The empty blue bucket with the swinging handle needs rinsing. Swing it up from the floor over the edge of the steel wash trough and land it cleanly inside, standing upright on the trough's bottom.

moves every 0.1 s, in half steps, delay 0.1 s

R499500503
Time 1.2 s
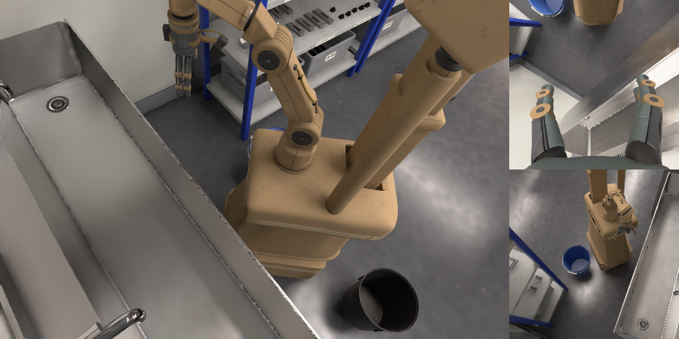C559 R476638391500600500491500400106t500437622i510562623m490562623e521608381

R501504504501504497500t500506500i500494500m500494500
R501510509502510496500t500512500i500489500m500489500
R502516513503520493500t500511500i500489500m500489500
R503522519506528491500t500510499i500490499m500490499
R505532526509536489500t500507499i500490499m500490499
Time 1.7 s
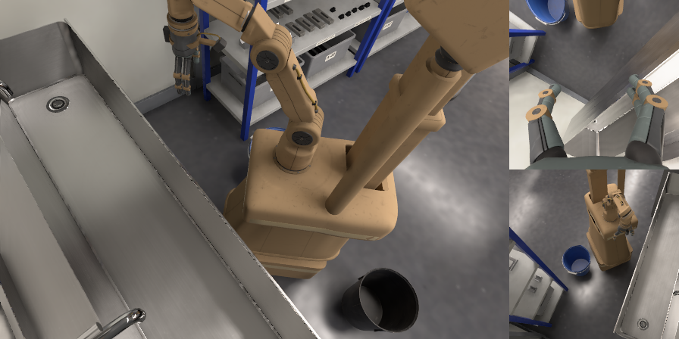C559 R477641393504600502480503402089t500448623i510551624m490551624e521608381

R509540528510542486500t500506500i500489500m500489500
R510542529512546485500t500505500i500488500m500488500
R509544532514548486500t500506500i500495500m500495500
R511546531516548487500t500507500i500495500m500495500
R511546531517548489500t500508500i500497500m500497500
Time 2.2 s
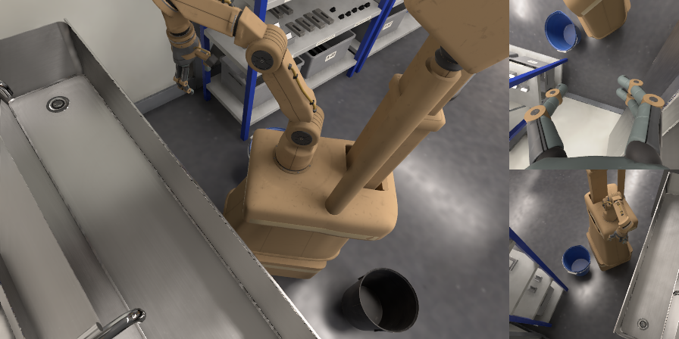C559 R480652401519598508443518420066t500457622i510538623m490538623e519610382

R513546530518548491500t500502500i500494500m500494500
R513546530518546491500t500515499i500484498m500484498
R514546529519546492500t500501500i500499500m500499500
R514548529519548492500t500505500i500499500m500499500
R517548529520548494500t500496500i500507501m500507501
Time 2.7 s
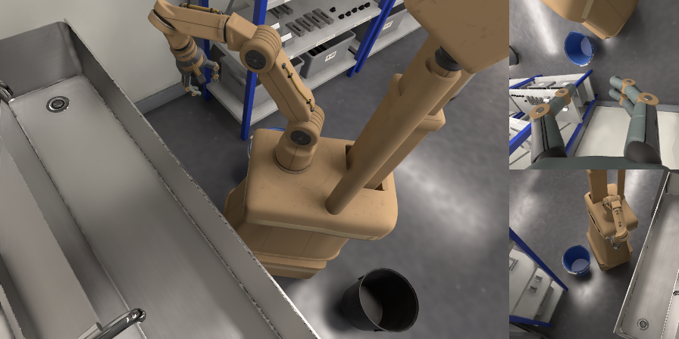C559 R484665409533594513417535458047t500467622i510529623m490529623e516612385

R517548529521546496500i500505500m500505500
R517548529521546496500
R519548528524546496500
R519548528525546498500
R519548528523544499500
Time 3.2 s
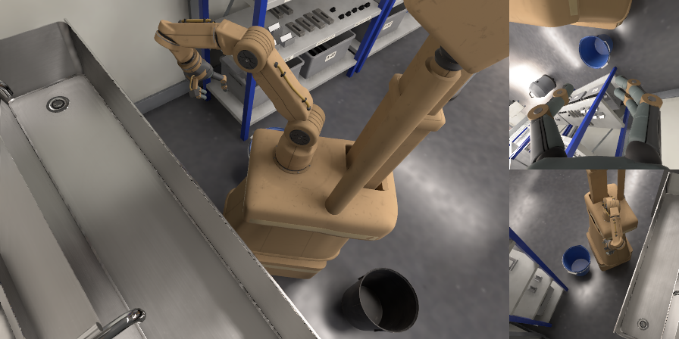C559 R489679417544589514410543506056t500464622i510535623m490535623e513616389

R520548527524544501500
R522550526526544500500
R522550526527546501500
R522550526527544501500
R524548525526544502500
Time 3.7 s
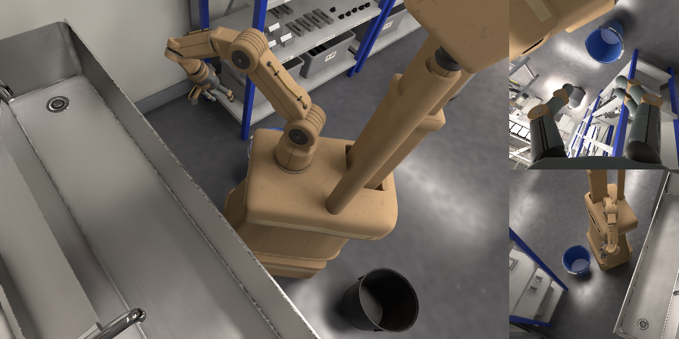C559 R495693424550585515423536553056t500464622i510535623m490535623e510621393

R522548526527544504500
R524550525529542505500
R524550525529542505500
R523544523526538507500
R519538518523532506500
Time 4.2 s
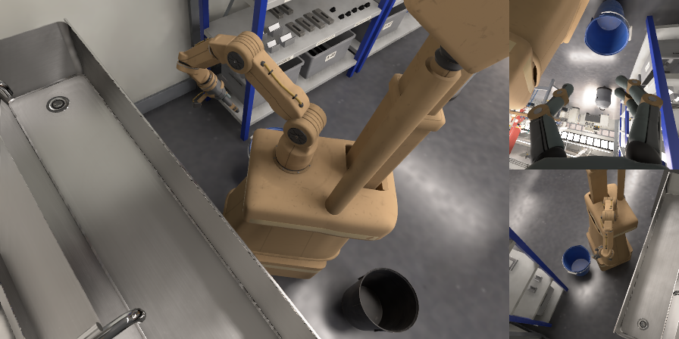C559 R502707431554583515452516586056t500464622i510535623m490535623e508627399

R516530513518526505500
R509520511512518504500
R504512507507510503500
R502504503503504501500
hold
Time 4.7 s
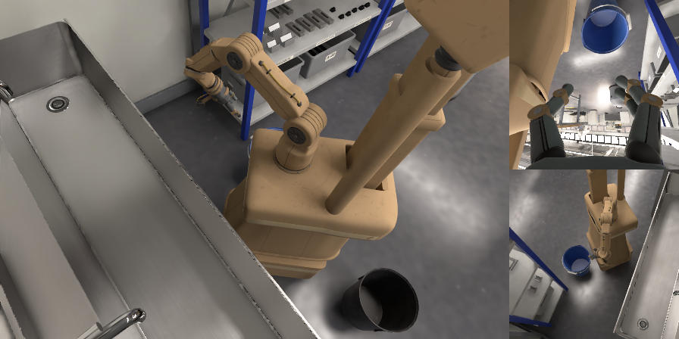C559 R506713434554583515468503595056t500464622i510535623m490535623e508630402

hold
R500502500501502502500
R505510504506508501500
R509520511511516502500
R517532515518526505500
R521540517523534506500
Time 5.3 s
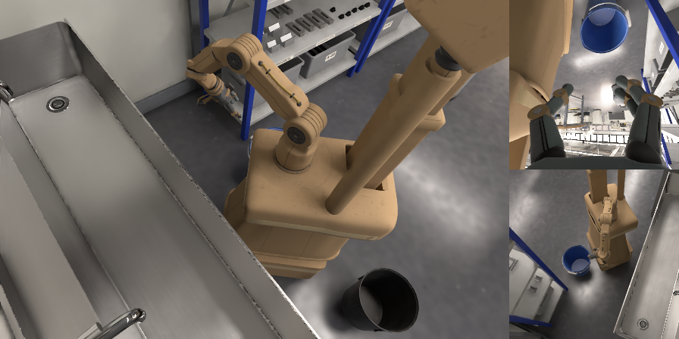C559 R507716435554583515477497597056t500464622i510535623m490535623e508633404

R524542518524536508500
R525542520525536510500
R525544520525536510500
R525544520525536510500
R525542520527536511500
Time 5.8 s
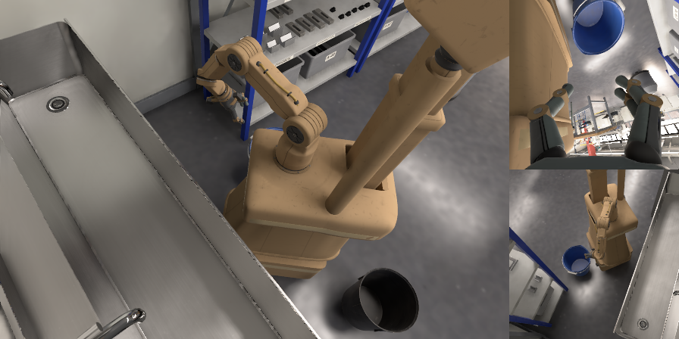C559 R514728440553583516513473595056t500464622i510535623m490535623e509639410

R525542520527536511500
R524542518525536512500
R524542518525536512500
R524542518525536512500
R525542517523536513500
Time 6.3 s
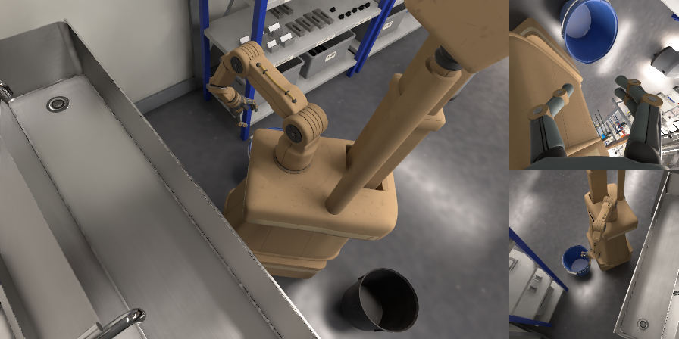C559 R521740445550585518548456576056t500464622i510535623m490535623e512647416

R525540517524536515500
R523538516523536516500
R520534513519532514500
R517528511517526511500
R513520508513520508500
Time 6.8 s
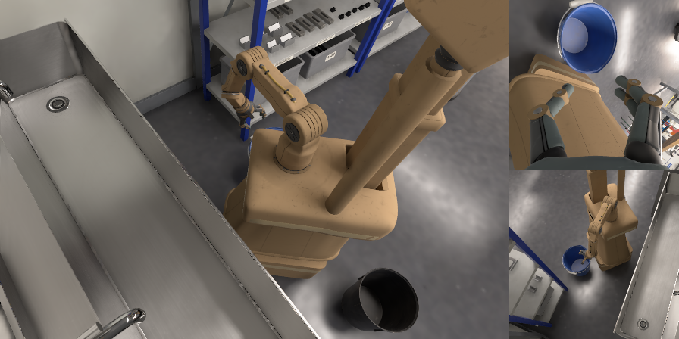C559 R527750449545587519573452548056t500464622i510535623m490535623e515652420

R508514504507514507500
R504506502
hold
R498500501
hold
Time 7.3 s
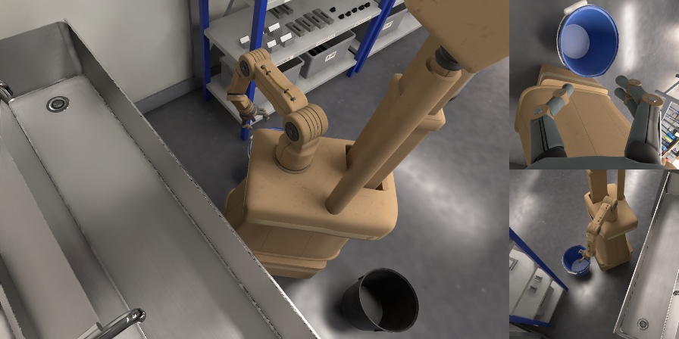C559 R529753450543588520580453537056t500464622i510535623m490535623e517654421

hold
R500506500
R500514500e500516500
R500524500e500524500
R500534500e500534500
R498542501e500544500
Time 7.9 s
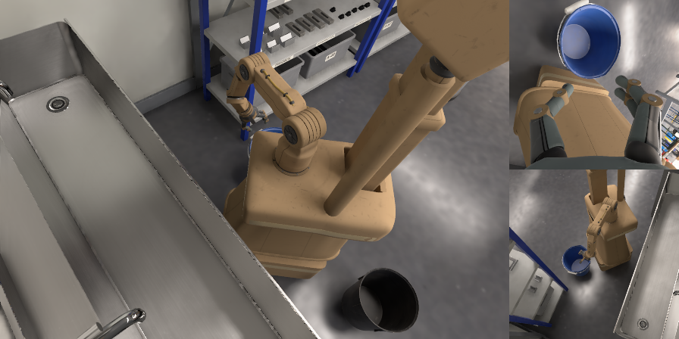C559 R529757450543588520580453537056t500464622i510535623m490535623e517658421

R498550501e500550500
R500554500e500554500
R500552500e500552500
R498544501e500544500
R498540501e499540498
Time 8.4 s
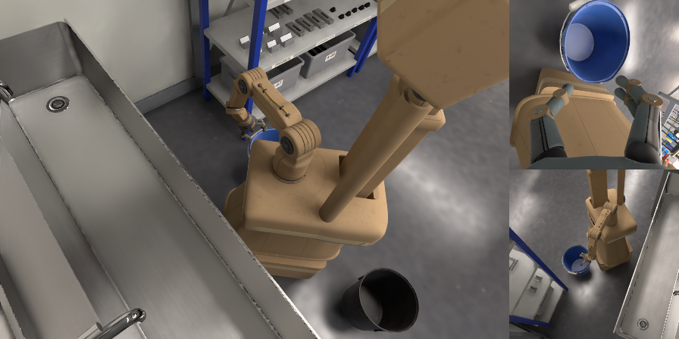C559 R529772450543588520580453537056t500464622i510535623m490535623e517674421

R500542500e500542500
R500542500e500542500
R500542500e500542500
R500546500e500546500
R500546500e499546498
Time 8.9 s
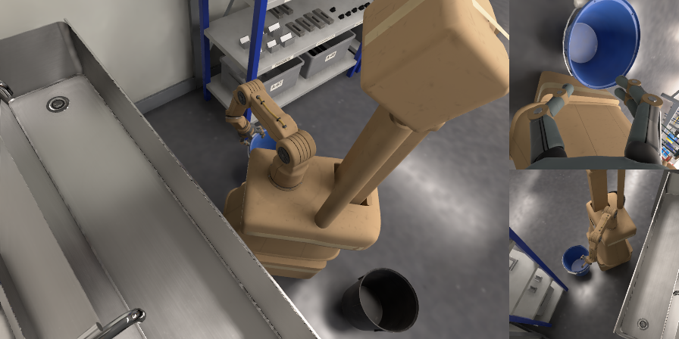C559 R529783450543588520580453537056t500464622i510535623m490535623e517683421

R498546501e499546498
R498544501e499544498
R500542500e500542500
R500544500e500544500
R500544500e500546500
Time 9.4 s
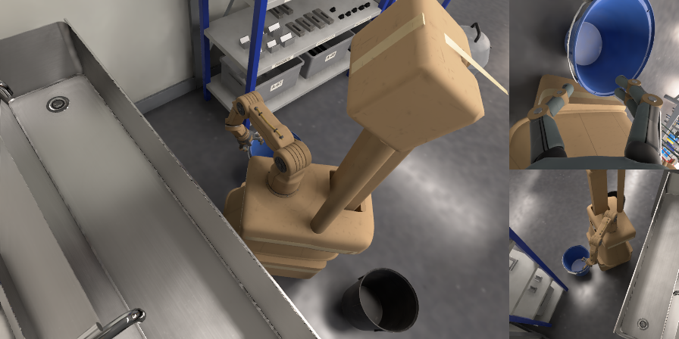C559 R529796450543588520580453537056t500464622i510535623m490535623e517696421

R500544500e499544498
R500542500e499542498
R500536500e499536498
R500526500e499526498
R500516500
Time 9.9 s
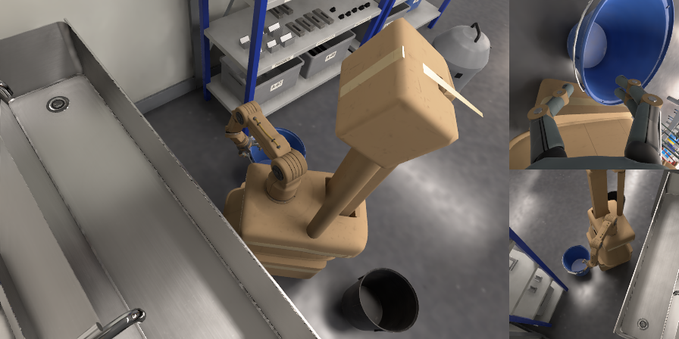C559 R529807450543588520580453537056t500464622i510535623m490535623e517707421

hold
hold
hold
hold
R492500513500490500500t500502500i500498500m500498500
